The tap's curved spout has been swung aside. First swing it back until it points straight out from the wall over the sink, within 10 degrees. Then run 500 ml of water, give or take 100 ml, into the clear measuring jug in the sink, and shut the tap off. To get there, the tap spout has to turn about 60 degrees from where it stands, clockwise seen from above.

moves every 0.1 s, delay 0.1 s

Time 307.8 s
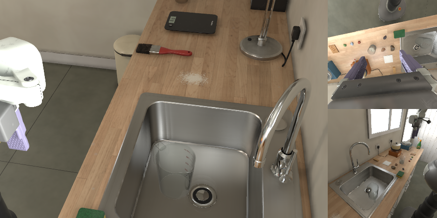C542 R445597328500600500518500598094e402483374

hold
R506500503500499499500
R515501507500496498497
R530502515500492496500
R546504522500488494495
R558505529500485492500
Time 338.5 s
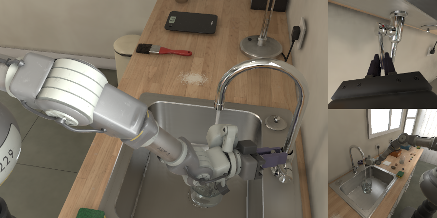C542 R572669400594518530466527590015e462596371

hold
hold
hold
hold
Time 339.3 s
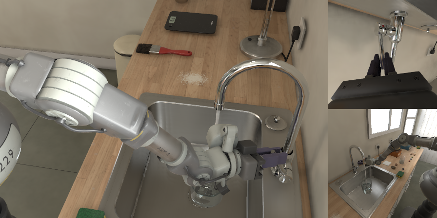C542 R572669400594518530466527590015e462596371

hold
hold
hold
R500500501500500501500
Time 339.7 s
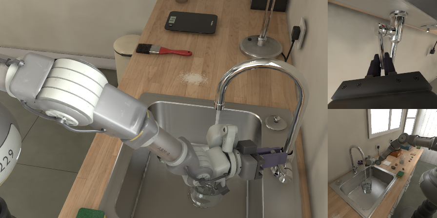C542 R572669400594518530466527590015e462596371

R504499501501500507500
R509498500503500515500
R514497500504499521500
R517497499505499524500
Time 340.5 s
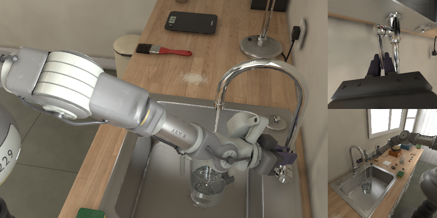C542 R577668399582545534458508590015e462591370

R515501497502502515500
R514501498501501514500
R512501499500501511500
R508501500499501507500
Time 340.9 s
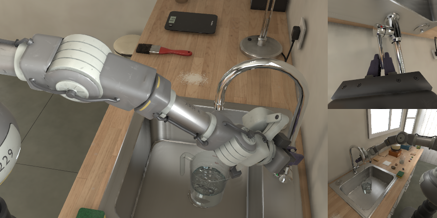C542 R580669399574557535458498591015e464591381

hold
R504500501
hold
R504500500
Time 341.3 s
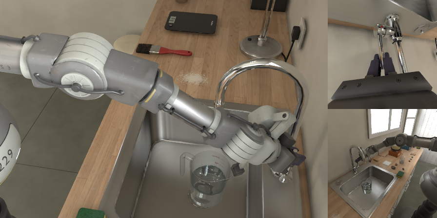C542 R581669399572560535458497591015e465593386

hold
R501501500500500500500
hold
hold
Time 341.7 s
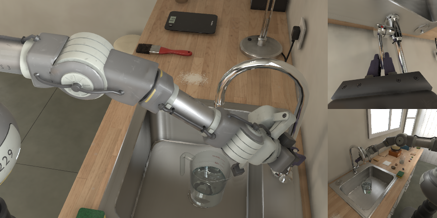C542 R581669399572560535458497591015e465593386

hold
R500500500
hold
hold
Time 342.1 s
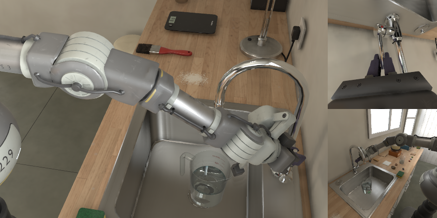C542 R581669399572560535458497591015e465592385

hold
hold
hold
hold
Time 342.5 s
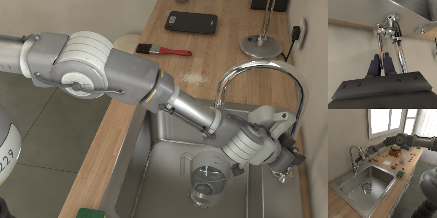C542 R581669399572560535458497591015e465592385

hold
R500500500500500500524
hold
hold
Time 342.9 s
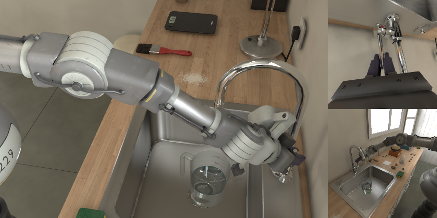C542 R581669399572560535458497591015e465592385

hold
hold
hold
R499499500500500500504
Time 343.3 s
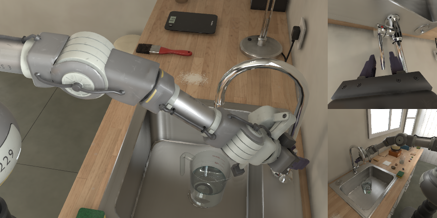C542 R581669399572560535458497591039e465592385

R496496498
R491491495500500499509
R480483489499500499500
R465476484498500499517
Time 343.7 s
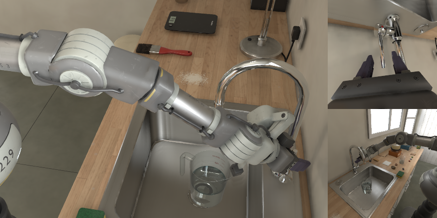C542 R580668398572560535459497591052e465590384

R452473481496500504500
R441476479494499510517
R438482478492499516500
R439488477491499520507
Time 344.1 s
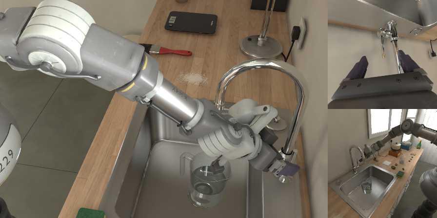C542 R568661392571562532459500591087e460571373

R446491478491500519500
R456492480493501517500
R470494486495501512500
R483497492
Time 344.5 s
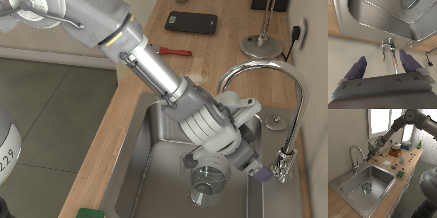C542 R550657386558577526458500591094e456554380

hold
hold
hold
hold
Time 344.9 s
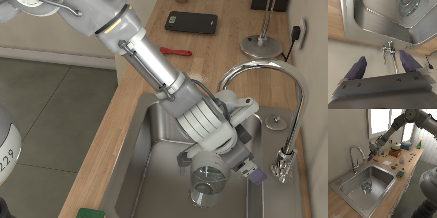C542 R546657384553581524459499591094e455551384

R500499500
hold
hold
hold
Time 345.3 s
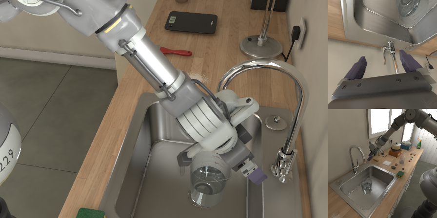C542 R546656384553581524459500591094e455551384

hold
hold
hold
hold
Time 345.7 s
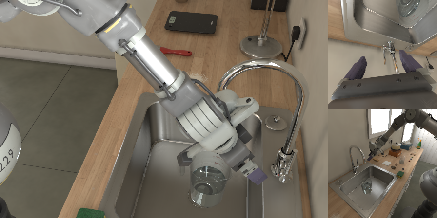C542 R546656384553581524459500591094e455551384

hold
hold
hold
hold
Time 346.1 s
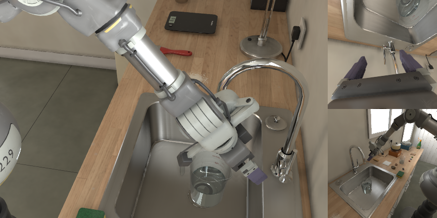C542 R546656384553581524459500591094e455551384

done
